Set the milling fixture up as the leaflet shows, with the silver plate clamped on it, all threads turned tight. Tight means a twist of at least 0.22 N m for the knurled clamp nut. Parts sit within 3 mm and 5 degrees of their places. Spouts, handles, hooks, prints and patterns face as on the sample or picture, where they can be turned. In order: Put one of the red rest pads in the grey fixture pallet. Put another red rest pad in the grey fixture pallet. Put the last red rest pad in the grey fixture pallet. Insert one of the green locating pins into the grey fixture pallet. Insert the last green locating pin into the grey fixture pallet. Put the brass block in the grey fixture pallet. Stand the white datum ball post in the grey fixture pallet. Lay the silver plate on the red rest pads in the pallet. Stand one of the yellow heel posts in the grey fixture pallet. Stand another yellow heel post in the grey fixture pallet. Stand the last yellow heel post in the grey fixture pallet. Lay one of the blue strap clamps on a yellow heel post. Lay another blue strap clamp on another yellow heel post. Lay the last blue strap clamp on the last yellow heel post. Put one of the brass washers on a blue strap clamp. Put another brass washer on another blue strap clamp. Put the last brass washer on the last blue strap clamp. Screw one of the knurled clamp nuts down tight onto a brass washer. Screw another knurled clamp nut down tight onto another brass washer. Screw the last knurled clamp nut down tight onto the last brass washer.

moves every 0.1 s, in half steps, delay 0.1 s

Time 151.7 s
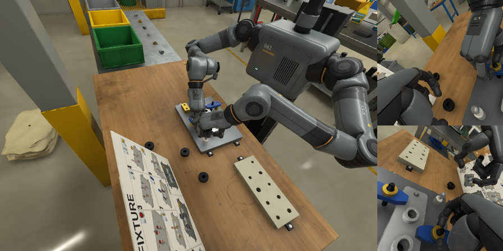C550 R521639380500600500509500400008t516529607i525560608m506545564r486543557e517614491 L528623343500600500598500482024t517482607i526426609m506456575r487460566e635598316

R502500500t502510496i499491496
Rt501502499i500498499
R500500500t500499500i500501500
R500496500t500498500i500501500
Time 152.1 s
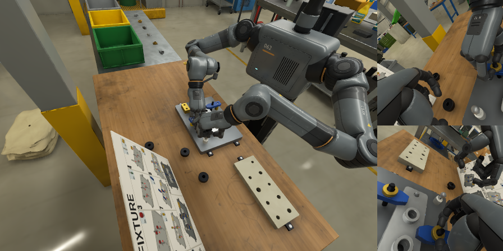C550 R521639380500600500509500400008t516528608i525562609m506545564r486543557e517614491 L527623343500600500598500482024t517482607i526426609m506456575r487460566e635598316

R500480500t500497500i500501499
R497464503500498500500t501500500i500499499
R476464520500492500500t501496500i501506500m500499502r500499502
R453474542500488500500t501494500i501508500m500499505r500499505
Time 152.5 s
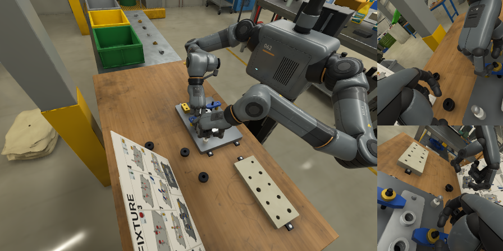C550 R521634381500600500510500401011t516526608i525562608m506545564r486543557e516612490 L528623343500600500598500482024t517482607i526426609m506456575r487460566e635598316

R434486559500484500500t501495500m500500506r500499505
R424492568500480500500m500500506r500499505
R419496571500478500500i500502500m500500506r500499505
R419500571502478500500r500499504
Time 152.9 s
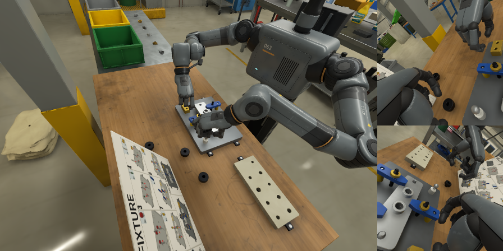C550 R506631394500600499523499403020t517521608i526570608m506544571r487541563e517606500 L527623343500600500598500482024t517482607i526426609m506456575r487460566e635598316

R420502571502478500500m500500503r500499503
R420500571502478500500
R421500573500478502500
R419502573500478502500
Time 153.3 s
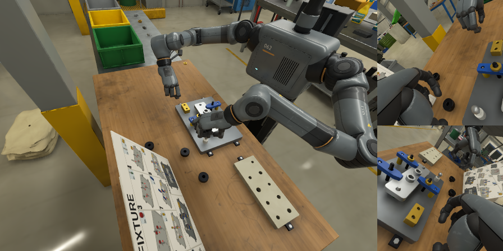C550 R489631410500600500539500408020t517521608i526571609m506544574r487540566e519602506 L527623343500600500598500482024t517482607i526426609m506456575r487460566e635598316

R420508571502478500500
R423518566502478500500
R437540554502482501500
R451560545502486501500
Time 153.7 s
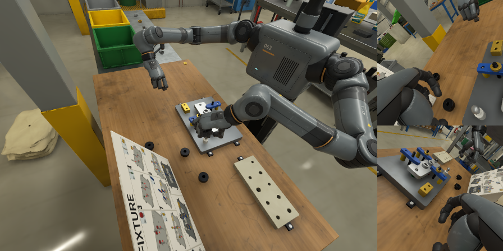C550 R472633425500600499553499415020t517521608i526571609m506544575r487540566e517600505 L527623343500600500598500482024t517482607i526426609m506456575r487460566e635598316

R471560526
R488548511
R499526502500498502500
R500508500
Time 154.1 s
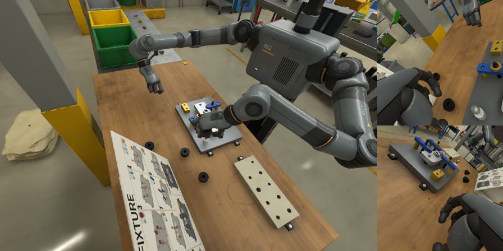C550 R466645430500600500557500418020t517521608i526571609m506544575r487540566e517603502 L527623343500600500598500482024t517482607i526426609m506456575r487460566e635598316

R500500498500500500500
hold
hold
B500500499
B497500492
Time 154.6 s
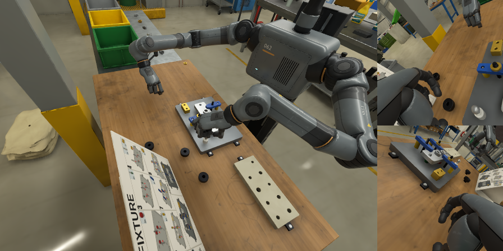C550 R466645429500600500557500418020t517521608i526571609m506544575r487540566e517604502 L527623343500600500598500482024t517482607i526426609m506456575r487460566e635598316

B493500479
R501498504 B488500463
R502498508 L499496506 B484501449
L499498506 B480501439
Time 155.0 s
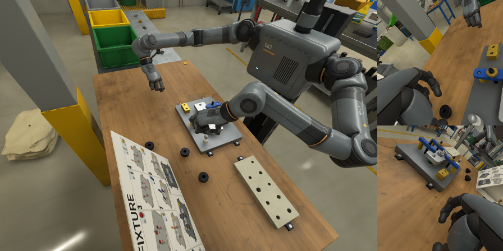C550 R468645439500600500553500415020t517521608i526571609m506544575r487540566e523604509 L524623349500600500597500477024t517482607i526426609m506456575r487460566e630598318

B478501432
R502498501 B476502428
L502500500 B475502425
B476502428
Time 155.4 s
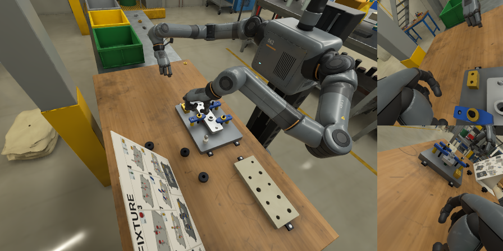C550 R479645477500600500535500406020t517521608i526571609m506544575r487540566e547604534 L516623378500600500591500458024t517482607i526426609m506456575r487460566e614599325

L500498502 B478502434
B481501442
B484501454
L499502494 B488501466
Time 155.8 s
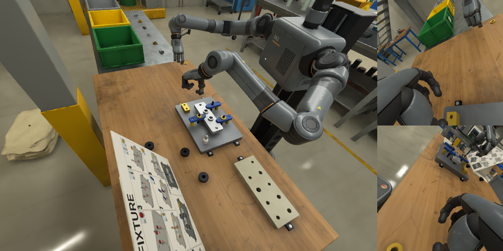C550 R498645513500600500515500401020t517521608i526571609m506544575r487540566e576604555 L514622408500600499580500441024t517482607i526426609m506456575r487460566e598599336

R499500496 B493501479
R497500497 L499500496
R495502495
L499502496
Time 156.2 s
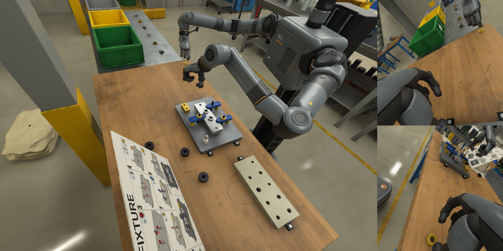C550 R506645524500600500508500400020t517521608i526571609m506544575r487540566e587604560 L515622418500600499576500435024t517482607i526426609m506456575r487460566e594598341

hold
R502498501
hold
hold
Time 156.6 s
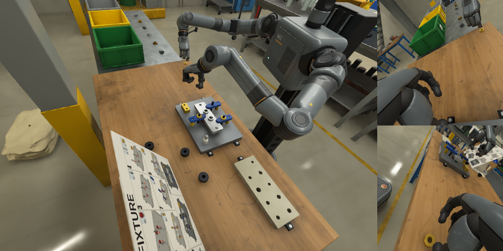C550 R505645523500600500509500400020t517521608i526571609m506544575r487540566e586604560 L515623417500600500576500435024t517482607i526426609m506456575r487460566e594599340

hold
R498510499 L506484484 B500500500
R498524499 L514468466500502500500
R497534497 L523458443500504500500
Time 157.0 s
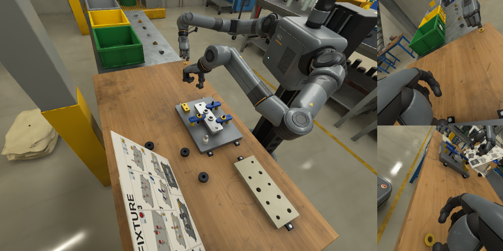C550 R505646523500600500508500400020t517521608i526571609m506544575r487540566e586604560 L515621416500600500576500435024t517482607i526426609m506456575r487460566e595598340

R497540495t500503500i500498500 L531456423500504500500
R497536497t500505500i499496500 L534458411500504500500
R500528498 L535462407500504498500
R500516500i499496501 L536464405500506498500
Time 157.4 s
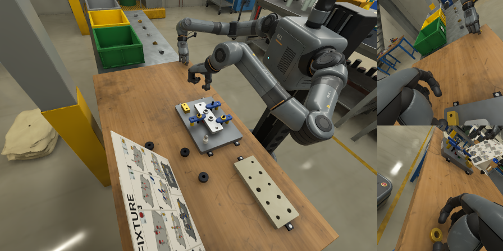C550 R504654522500600500509500400017t517523608i526569609m506544575r487540566e585607558 L521612401499600500574501433024t517482607i526426609m506456575r487460566e605593331

Rt500502500i499496501 L539468406500506498500
Ri500495500 L537474407500504498500
Rt500502500i499495500 L532482412500504498500
Rt500503500i499495500 L523496433500504498500
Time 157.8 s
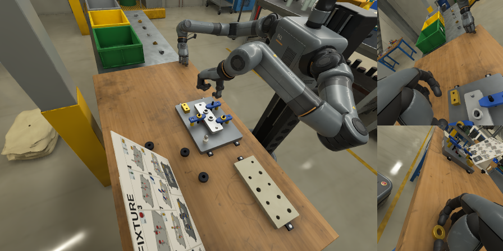C550 R504655522500600500508500400012t517526608i526564609m506544575r487540566e585608558 L529605380499600500572500431024t517482607i526426609m506456575r487460566e620587324

R500504502t500500499i500499500 L516504455
Rt501503499i500498498m500499498r500500498 L507506478
Rt501505498i500496497m500500497r500500497
L498500500500500500500
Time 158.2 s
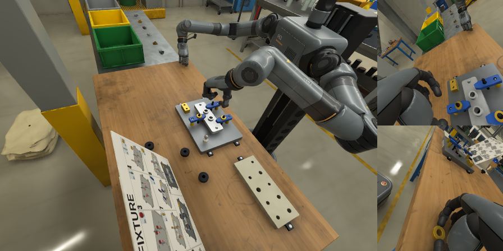C550 R504656522500600500508500400011t517526607i525563609m506544574r487540566e585608558 L534605370500600500571500429024t517482607i526426609m506456575r487460566e628585322

Rt501505499i500494498m500500497r500500497
R500492500m500500497r500500497 L500500500
R501482496m500500497
R508466473m500500497r500500497
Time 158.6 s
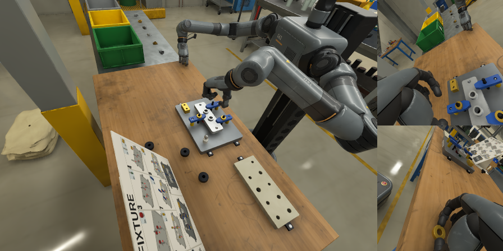C550 R504655522500600500508500400009t517528607i525563608m506544570r487540562e585608558 L533605370500600500571500429024t517482607i526426609m506456575r487460566e628585322

R516456449
R523456424m500500497r500501497
R527462409
R528468403
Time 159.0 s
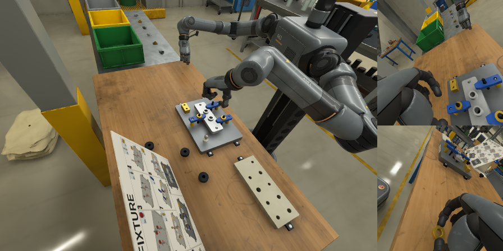C550 R507647512500600500508500400009t517528607i525562609m506544567r487540559e586607559 L533605370500600500571500429024t517482607i526426609m506456575r487460566e628585322

R527472401m500501497r500501499
R529474400
R529474400e479504482
R529476398r500501499e474504479
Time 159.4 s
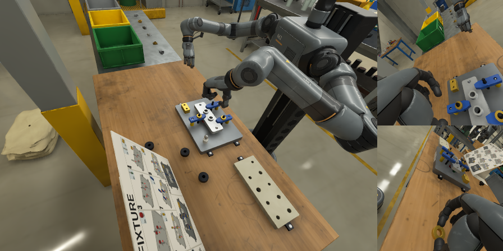C550 R513641491500600500508500400009t517528607i525562609m506545564r487542557e584608556 L533605370500600500571500429024t517482607i526426609m506456575r487460566e628585322

R529478398
R531480400
R531480398
R529482398
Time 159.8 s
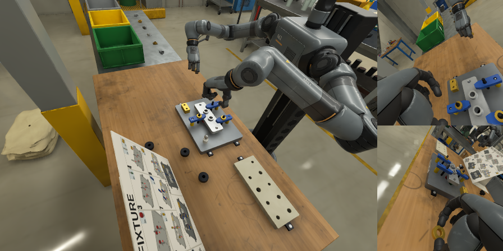C550 R520636469500600501508500400009t517528607i525562609m506545563r486543557e577610550 L533605370500600500571500429024t517482607i526426609m506456575r487460566e628585322

R529484400
R531484400
R531484398
R531486398
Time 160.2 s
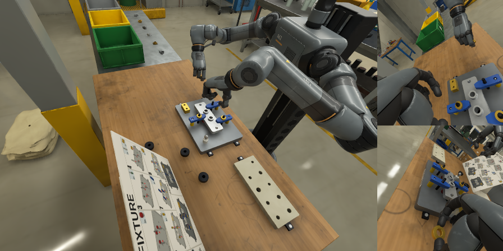C550 R526633447500600501508500400009t517528607i525562609m506545563r486543557e569612539 L533605370500600500571500429024t517482607i526426609m506456575r487460566e628585322

R531490398
R529492400
R529494398
R530498402498498500500
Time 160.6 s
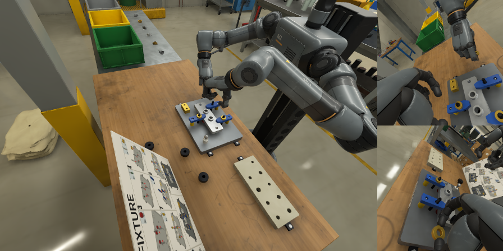C550 R533630424501600500508500400009t517528607i525562609m506545563r486543557e561612524 L533605370500600500571500429024t517482607i526426609m506456575r487460566e628585322

R529504409
R521512433
R512516458
R506510482
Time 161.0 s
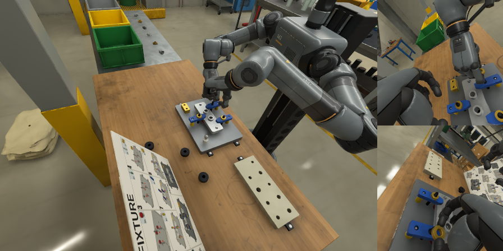C550 R538631405501600500509500400009t517528607i525562609m506545563r486543556e557612510 L533605369500600500571500429024t517482607i526426609m506456575r487460566e628585322

R503502495
hold
hold
R498502500
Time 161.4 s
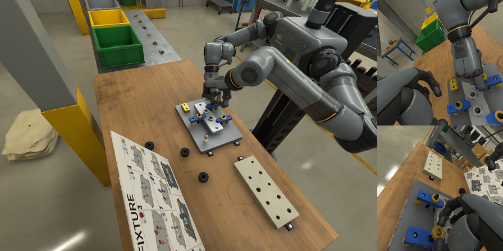C550 R539633403500600500509500400009t517528607i525562609m506545563r486543557e557612508 L533605370500600500571500429024t517482607i526426609m506456575r487460566e628585322

R498504500
R496506501
R498508500
R500510500
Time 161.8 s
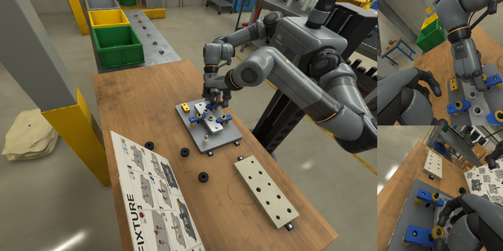C550 R538634403500600500509500400009t517528607i525562609m506545563r486543557e557613508 L533605370500600500571500429024t517482607i526426609m506456575r487460566e628585322

R500512500
R500510500
R500510500
R500510500
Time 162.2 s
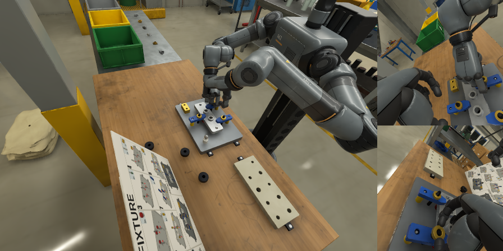C550 R539636403500600500509500400009t517528607i525562609m506545563r486543556e558614508 L533605370500600500571500429024t517482607i526426609m506456575r487460566e628585322

R500512500
R500512500
R500510502
R500510502
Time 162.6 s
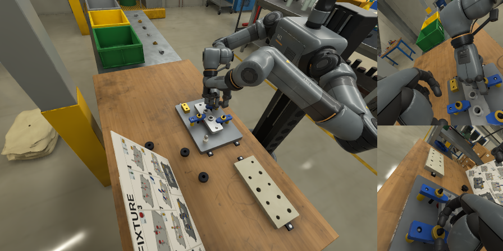C550 R539639403500600500509500400009t517528607i525562609m506545563r486543557e559615508 L533605370500600500571500429024t517482607i526426609m506456575r487460566e628585322

R500508500
R500500500
hold
hold
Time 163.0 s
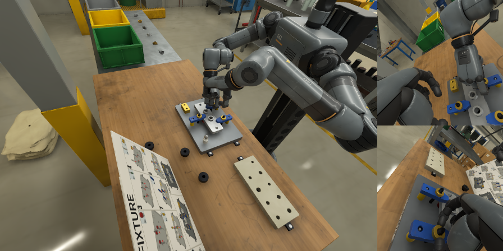C550 R539639403500600500509500400009t517528607i525562609m506545563r486543556e559615508 L533605370500600500571500429024t517482607i526426609m506456575r487460566e628585322

hold
hold
R500500500
hold
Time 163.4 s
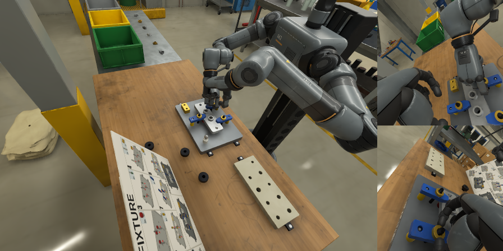C550 R539639403500600500509500400009t517528607i525562609m506545563r486543556e559615508 L533605370500600500571500429024t517482607i526426609m506456575r487460566e628585322

hold
hold
Lt500501504i500496505m500500504r500500501
Lt500509512i501486513m500497520r500502513
Lt500521515i502475514m500476541r500487540
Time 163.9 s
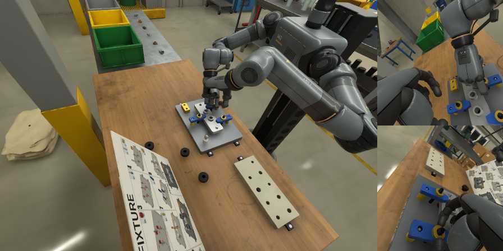C550 R539639403500600500509500400009t517528607i525562609m506545563r486543556e559615508 L533605370500600500571500429025t517482608i526425610m506456576r487460567e628585322

Lt500526511i502473508m500445544r497458553
Lt501522503i502483502m500447529r495433539
Lm500463509r496449517
Li500499500m500481500r497470500
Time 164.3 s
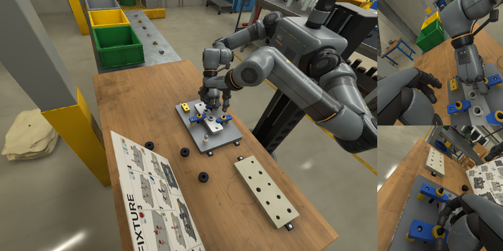C550 R539639403500600500509500400009t517528607i525562609m506545563r486543557e559615508 L533605370500600500571500429088t517508623i529395624m506412625r485424621e628585322

Lr499489498
Lt500501500
hold
hold
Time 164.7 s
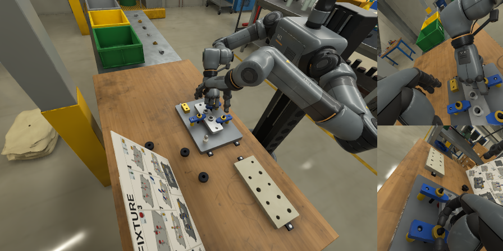C550 R539639403500600500509500400009t517528607i525562609m506545563r486543556e559615508 L533605370500600500571500429096t517513622i529394624m506394625r482394621e628585322

hold
hold
hold
hold
Rt500502499i500497499 L486496495500492500500t500495502i499505501m500505500r501506500
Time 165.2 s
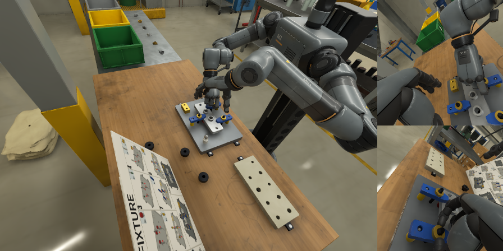C550 R539639403500600500509500400009t517528607i525562609m506545563r486543557e559615508 L533605370500600500571500429096t517513622i529394624m506393625r482393621e628585322

R500498500t499500500i500499500 L473496490500484500500t500489502i499511501m500511500r501511500
Rt500499500i500501500 L460504487500474500500i499511501m500512500r501512500
R500496500t500498500i500502500 L449514484500468500500t499490500i499512500m500512500r501512500
R500480500t500497500i500502500 L441522479500464500500t499489500i499511500m500512500r501512500
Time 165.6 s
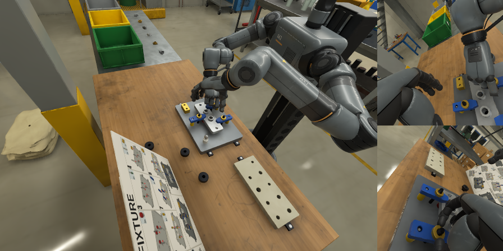C550 R539639403500600500509500400010t517528608i525563609m506545563r486543557e559615508 L528605368500600500578500438084t517504624i528404625m506403625r483403621e625585322

R498460500t501500500i500500499 L441526479500464502500t500489500i499511500m500512500r501512500
R495438505500504500500t500495501i500506500m500499504r500499503 L441528479500464502500t500488500i499510500m500511500r501511500
R489426515500508500500t500492501i501509500m500500506r500498506 L441530479500462500500t500491500i500504500m500505500r500505500
R474434535500518500500t500493501m500500506r500497507 L441532479500462500500t500497500i500504500m500504500r500504500
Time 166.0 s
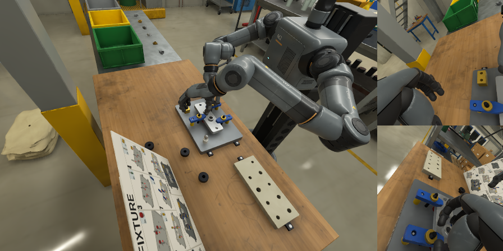C550 R538631403500600500508500400013t517525608i526565609m506545564r486543557e557612508 L515611363500600500592500461058t517492624i527417625m506417625r484417621e618588324

R456452556502528500500t500496499m500500506r500499506 L441532479499462502500t500497500
R447474569502534500500m500500505r500500504 L440534482499462502500t500499500i500503500
R443490571500536500500t500500499m500499505r500500503 L440536482500464502500i500501500
R443498571500536500500 L441536479500464500500t500498500i500501500m500501500
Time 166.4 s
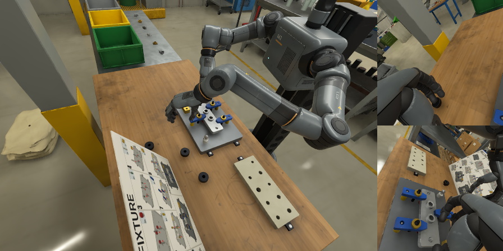C550 R530620414500600500489500401024t517518608i526574609m506544572r487540565e556608515 L503618358500600500599500488049t517487624i526421625m506421625r485421621e610592328

R443502571500538500500 L441536477500462500500t500499500i500499500
R445504569500536500500 L439538480499462502500
R450506564500532500500 L439540480499462502500
R462512548500526500500 L441542479500462500500
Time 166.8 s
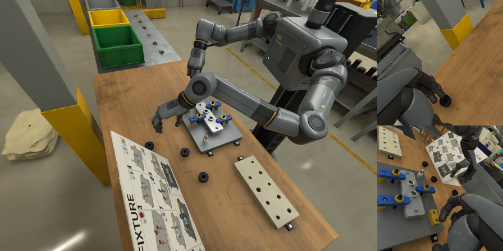C550 R518620429500600500462500407024t517518607i526574609m506544575r487540566e560609526 L490626354500600500599499516048t517485624i526421625m506421625r485421621e600596335

R475518533502518500500 L441544479500462500500
R487512515502508501500 L443546479498464500500
L448548480499466502500
L459544485500474502500
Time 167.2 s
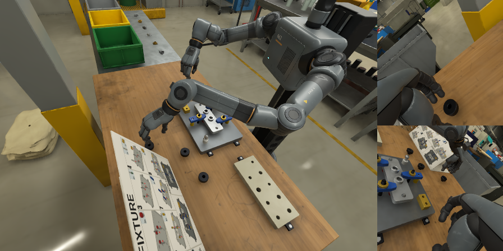C550 R511623437500600500450500414024t517518607i526574609m506544575r487540566e562610530 L477635349501600500590499543048t517485624i526421625m506421625r485421621e588598346

L473536490500484500500
L488520495498492500500
L498506499
hold
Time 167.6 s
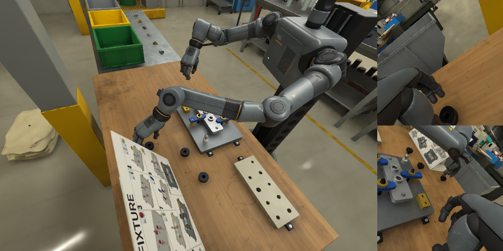C550 R511623437500600500450500413024t517518607i526574609m506544575r487540566e562609530 L471642347501600500584499555048t517485624i526421625m506421625r485421621e582599354

hold
L503514497
L506528492t500497500i500503500m500503500r500503500
L504536493t500495500i500505500m500505500r500505500
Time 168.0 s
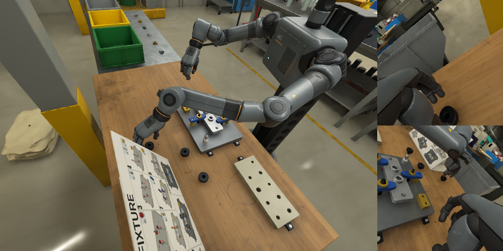C550 R511623437500600500450500413024t517518607i526574609m506544575r487540566e562609530 L471643347500600500584500555048t517485624i526421625m506421625r485421621e582599354

L501534496502500501500i499505500m500505500r500505500
L500522500t500496500i499506500m500505500r500505500
Lt500496500i499506500m500505500r500505500
Lt500496500i499506500m500505500r500505500
